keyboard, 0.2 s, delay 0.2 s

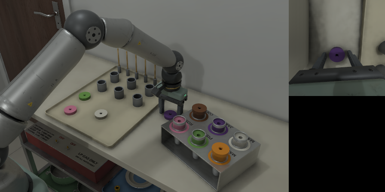R 85 722 911, 0 100 0, -81 0 59, 66. Base. Camera 735, -1 57 82, 100 2 0

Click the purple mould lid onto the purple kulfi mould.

> x28
